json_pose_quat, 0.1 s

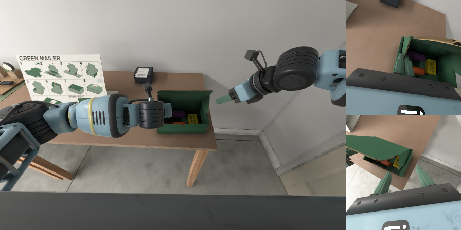R 504 -194 233, 49 34 -80, 59 -81 2, 66. L 527 68 143, 75 2 -66, 6 -100 3, 2. Base. Camera 135 1 544, 66 1 -75, 1 -100 0
{"right": {"position": [0.504, -0.194, 0.233], "rotation": [0.091, -0.900, -0.297, -0.305], "gripper": 0.066}, "left": {"position": [0.527, 0.068, 0.143], "rotation": [0.004, 0.910, 0.033, 0.412], "gripper": 0.002}, "base": [0.000, 0.000, 0.000]}

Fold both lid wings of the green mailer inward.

{"right": {"position": [0.512, -0.191, 0.247], "rotation": [0.101, -0.885, -0.367, -0.267]}, "left": {"position": [0.527, 0.067, 0.141], "rotation": [0.006, 0.912, 0.031, 0.409], "gripper": 0.000}}
